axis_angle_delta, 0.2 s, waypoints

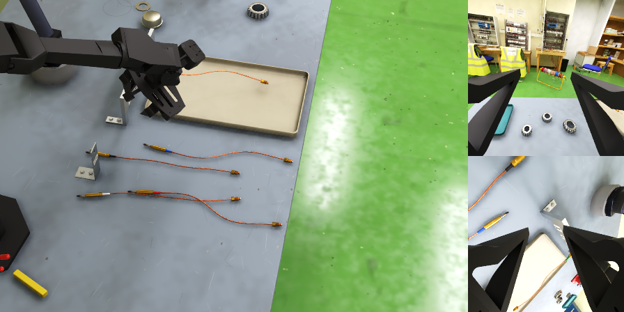R 262 -128 101, -45 26 -86, -77 37 52, 45. L 264 476 270, 100 2 0, 2 -100 5, 66. Camera 757 -1155 1169, -19 65 -74, 95 30 2

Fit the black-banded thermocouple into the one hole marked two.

right position: -0.1 -1.1 -0.1; rotation: 0.29 -0.33 0.90 22.8; gripper: 4.4
left position: 0.0 0.0 0.0
